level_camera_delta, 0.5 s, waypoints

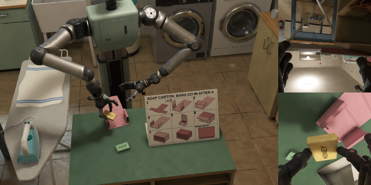R -243 1426 1461, 26 97 3, 38 -13 92, 45, tips 0 -32 145, 23 78 145, 0 30 147, -23 78 145. L -162 1555 1781, -91 31 -29, 30 0 -95, 122, tips 0 71 145, 23 -69 147, 0 -69 147, -23 -69 146. Base. Camera 1561, -3 66 75, 100 4 0

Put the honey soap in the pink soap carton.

R528524554491434478485t500511498i500501500m500482496r500500500 L500499500500500500501t500501499i500500500m500500500r500500500 B500500500
